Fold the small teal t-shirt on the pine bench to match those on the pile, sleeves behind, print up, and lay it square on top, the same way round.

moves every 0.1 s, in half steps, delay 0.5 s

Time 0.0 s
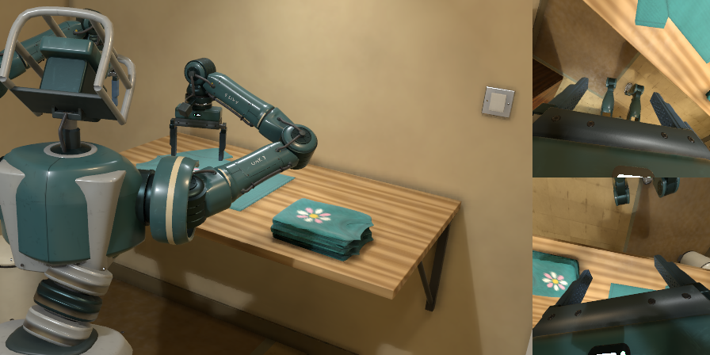C520 R465627628500600500400500505110e526605599 L391607664500600500600500493110e338584622

hold
B503501498
B510504493
B520508485
B530511478
B540514471
B548517465
B555520460
B559521457
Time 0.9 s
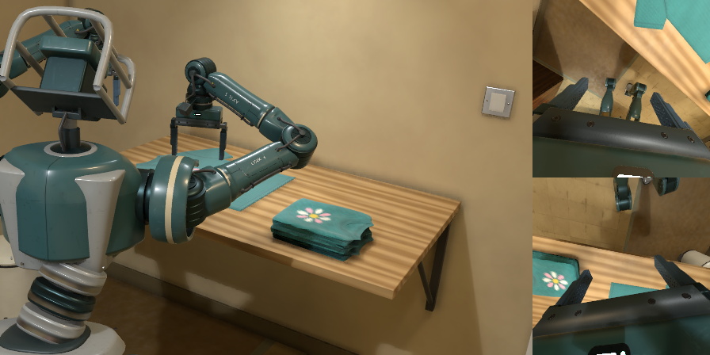C520 R466627631500600500400500507110e526605600 L393606668500600500600500491110e339584627

B563522454
B565523452
B566523452
B565522453
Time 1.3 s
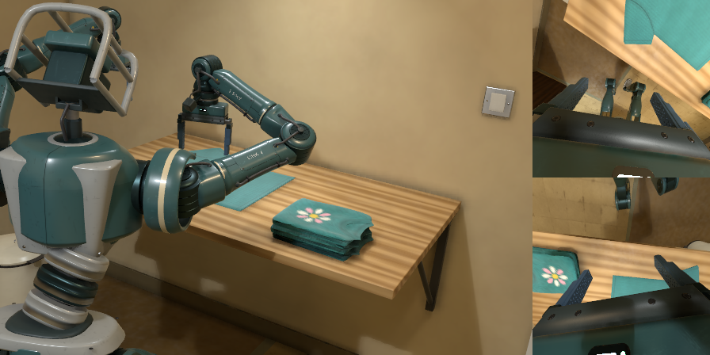C520 R469627643500600500401500516110e526605606 L399606686500600500598500483110e341584645

B561521456
B556520459
B549518464
B542515469
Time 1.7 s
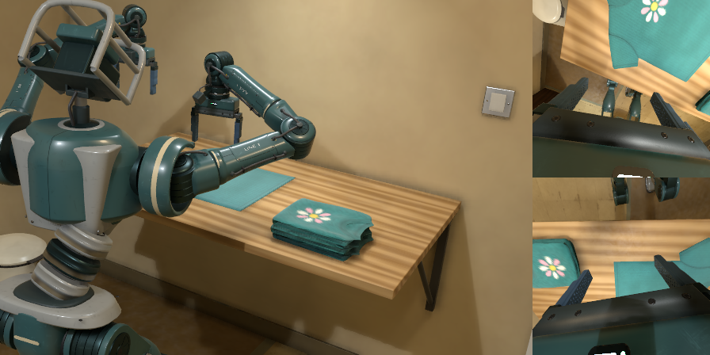C520 R476627664500600500405500531110e527605620 L414607717500600500595500468110e352584690

B533512475
B524509482
B514505490
hold
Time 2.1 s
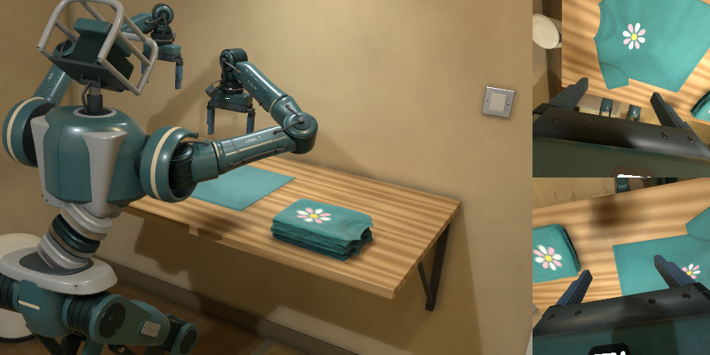C520 R484627680500600500409500542110e530605630 L429607741500600500590500457110e364584721

hold
hold
hold
hold
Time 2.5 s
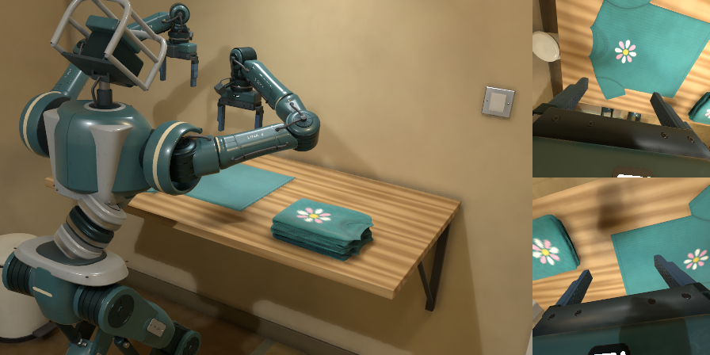C520 R489627687500600500412500547110e532605634 L437607751500600499587500452110e371584735

hold
R503504506500504500500 L499506504500496500500
R509510511500510500495e500494494 L497514509500490500495e492498500
R513516518500516500500e500488492 L497524514500484500500e487494499
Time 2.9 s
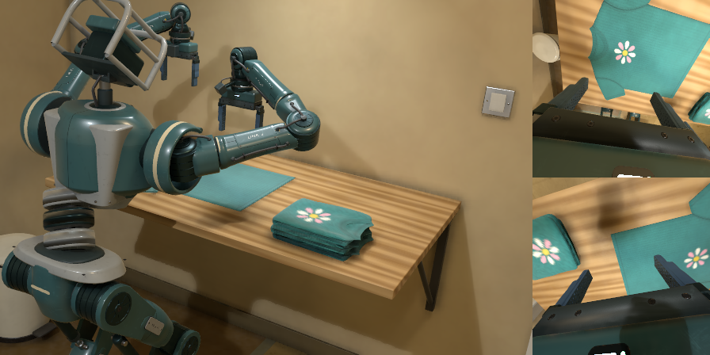C520 R489627687500600500412500547110e532605634 L437607750500600500587500452110e371584734

R515520522500520500492e498484490 L498528517500480500491e486492497
R519526529500526500500e497486494 L498538523500474500500e486496500
R525530535500530500495e497486497 L495544528500470500495e486498500
R526534539500534500500e496484499 L494548530500466500500
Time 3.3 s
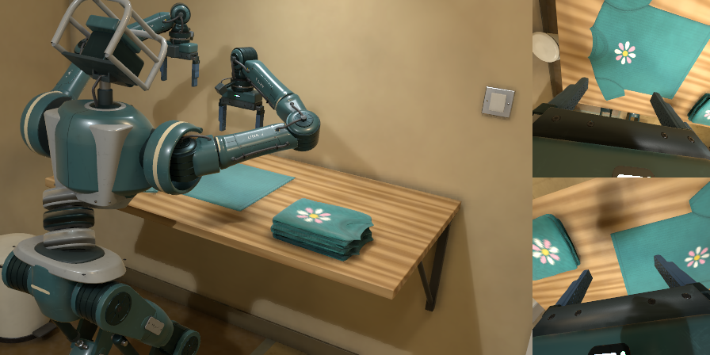C520 R490628688500600500413500550108e532605634 L437608751500600500589500455110e370585735

R528536540500536500495e496490504 L494552533500464500495
R529536542501538499500e496500513 L494556533500464500500
R529538545501538499495 L492554534501462499495
R528536543500538500500 L494554533501462499500
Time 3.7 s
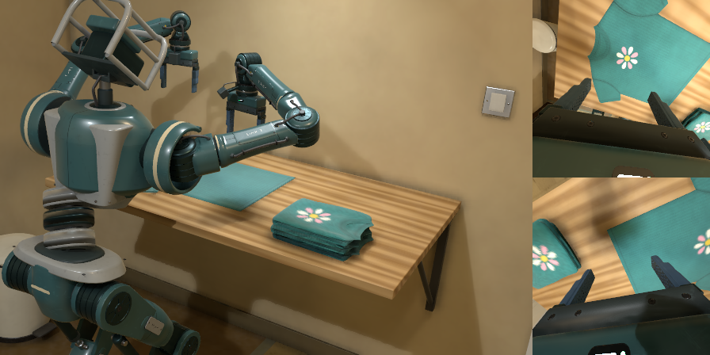C520 R494633694500600499424500565095e531602633 L436616756500600500596500471096e368583735

R529536542501536501494 L495554534500464500494
R529538542501536499500 L495554534500464500500
R529538542501538499495 L492554534500462500495
R529538542500538500500 L492554534500462500500
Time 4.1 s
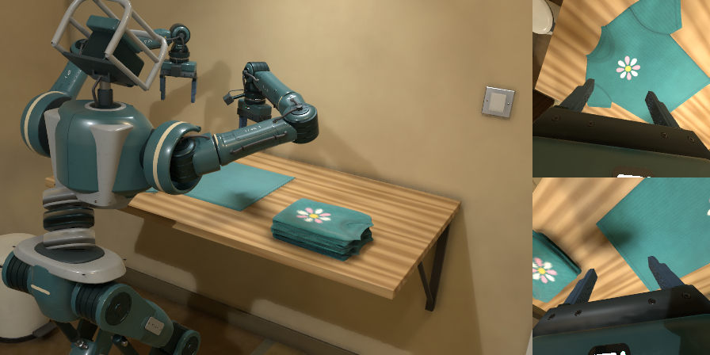C520 R500641703500600499444501583085e530601636 L435627763500600500600500498086e365588737

R529536542501538501495 L494554533500462500495
R529536542501536499500 L495554531500464500500
R528536543501536499495 L494554533501464499495
R528538543500536500500 L492554534503464500500e504518507
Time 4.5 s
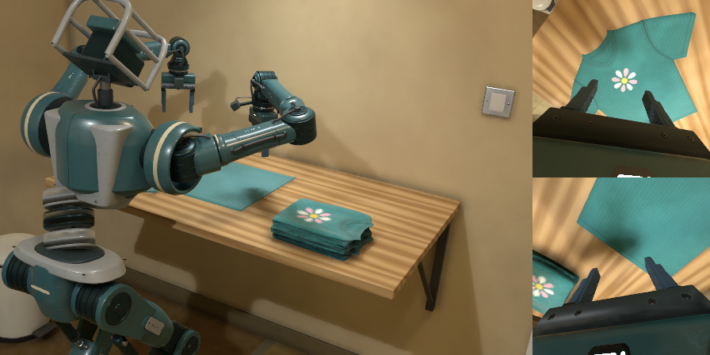C520 R506649712500600499469501595074e529604641 L433638770500600500597500525075e365593740

R529538542500538500494 L492554534500462500495e509518505
R529538542501538499500 L494554533500462500500
R529538542501536499496 L494554533500464500495
R526534539501534499500 L495550531500466500500
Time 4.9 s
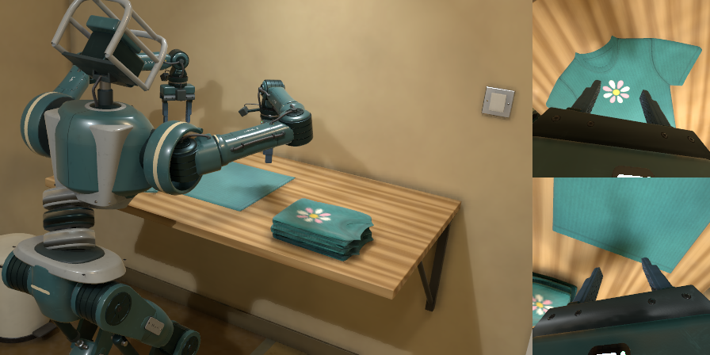C520 R511656720500600500492500600065e528606645 L432649776500600499588500547065e365597741

R525532538500532500497 L495546528500468500497
R522526532500528500500 L495540526503472500500
R518524525501524499500 L496532521503478500500
R513516518501518499500 L497526514500482500500
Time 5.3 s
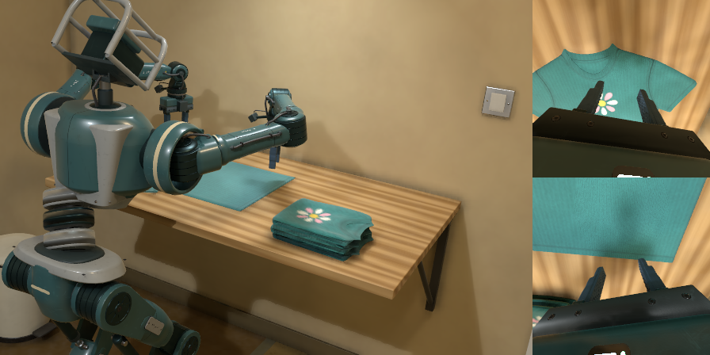C520 R518665730500600500523500597054e524611655 L430661784500600500569500572055e367603743

R509512514500512500500 L499518510500488500500
R506506508 L497510506500494500500
hold
hold
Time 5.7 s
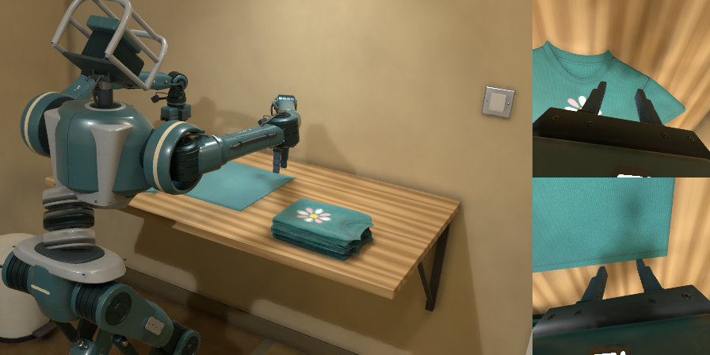C520 R522670736500600499541501591051e520614660 L429669789500600500554500584052e369607743

hold
R500500500
R500502500 L500500500
R500508500 L501508501
